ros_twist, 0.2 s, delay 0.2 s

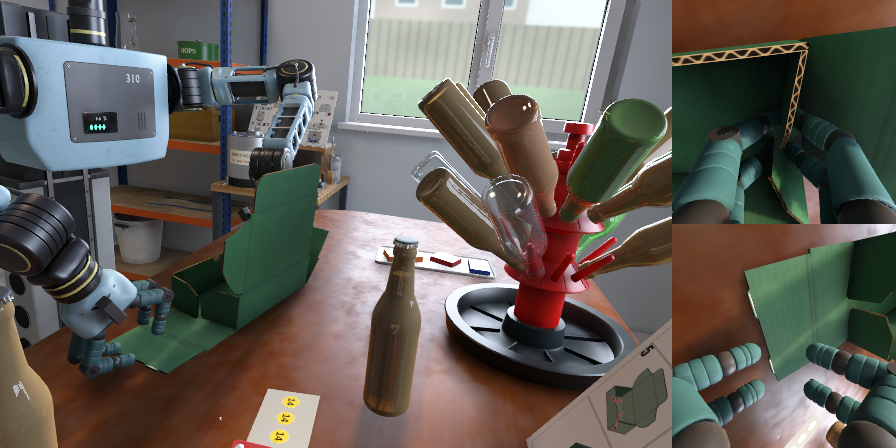R 447 -244 778, 11 52 -85, 18 83 53, 34, tips 19 -25 110, 19 25 109, -19 25 109, -19 -25 110. L 441 96 770, 9 -1 -100, 11 99 0, 0, tips 21 6 131, 19 -8 131, -19 -10 130, -19 6 131. Base. Camera 907 -622 1136, -41 87 -29, 89 44 7

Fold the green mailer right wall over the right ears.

right_twist: {linear: {x: -0.004, y: 0.013, z: -0.061}, angular: {x: 0.00, y: 0.00, z: 0.00}}
right_gripper: {position: 0.034}
right_thumb: {thumb_x: 0.000, thumb_y: 0.000, thumb_z: 0.000}
right_index: {index_x: 0.000, index_y: 0.000, index_z: 0.000}
right_middle: {middle_x: 0.000, middle_y: 0.000, middle_z: 0.000}
right_ring: {ring_x: 0.000, ring_y: 0.000, ring_z: 0.000}
left_twist: {linear: {x: 0.000, y: 0.000, z: 0.000}, angular: {x: 0.00, y: 0.00, z: 0.00}}
left_gripper: {position: 0.001}
left_thumb: {thumb_x: 0.000, thumb_y: 0.000, thumb_z: 0.000}
left_index: {index_x: 0.000, index_y: 0.000, index_z: 0.000}
left_middle: {middle_x: 0.000, middle_y: 0.000, middle_z: 0.000}
left_ring: {ring_x: 0.000, ring_y: 0.000, ring_z: 0.000}
cmd_vel: {linear: {x: 0.000, y: 0.000}, angular: {z: 0.00}}
